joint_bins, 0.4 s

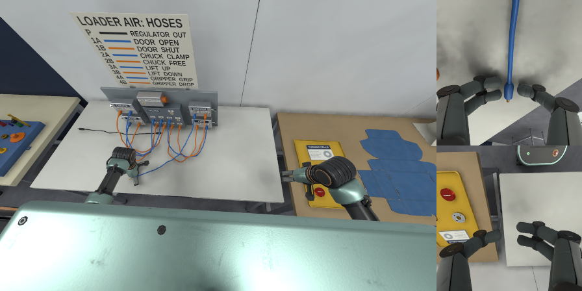R joints -25 39 139 30 -92 -63, 329 -299 184, 24 1 -97, -3 100 0, 22, tips 0 -20 129, 12 19 130, -12 19 130. L joints -7 29 86 16 -85 27, 346 473 2, -11 22 -97, -88 -47 -1, 22, tips 0 20 129, 12 -19 130, -12 -19 130. Torso joints 865. Base. Camera 118 4 790, 50 3 -86, 6 -100 0

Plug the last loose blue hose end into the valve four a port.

128 128 128 128 128 128 45 128 128 128 128 128 128 128 128 128 128 128 128 128 128 128 18 128 124 128 128 132 128 128 133 128 128 128 128 128
